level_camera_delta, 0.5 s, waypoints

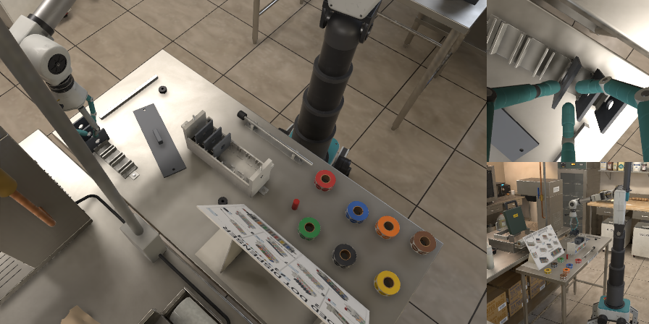R -426 911 600, 0 100 0, -76 0 64, 21, tips 0 -17 199, 15 8 199, -15 9 199. Base. Camera 998, 1 88 48, 100 -1 0

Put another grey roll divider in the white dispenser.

R501529501500501500499t500499500i500500500m500500500 B500500500
